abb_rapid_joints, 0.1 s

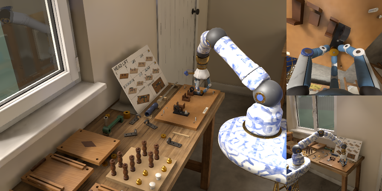R joints 25 56 -33 79 34 54 31, 458 -391 46, 1 0 -100, -12 -99 0, 26, tips 0 -21 146, 17 10 147, -19 11 147. Torso joints 519. Base. Camera -14 1174 893, 43 -77 -47, -88 -46 -5
MoveAbsJ [24.8,56.2,-32.6,79.1,33.7,54.0,31.1], vmax, fine, tool0;
g_MoveTo 26.1;
Set_thumb [0.0,-21.5,146.4];
Set_index [17.5,9.9,146.7];
Set_middle [-18.6,11.0,146.6];
Set_torso [519.0];
Set_base [0.0,0.0,0.0];

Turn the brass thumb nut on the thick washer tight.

MoveAbsJ [23.9,57.0,-34.6,78.8,35.9,54.9,37.0], vmax, fine, tool0;
g_MoveTo 18.8;
Set_thumb [0.0,-17.4,144.8];
Set_index [13.0,7.4,144.1];
Set_middle [-13.1,7.6,144.1];
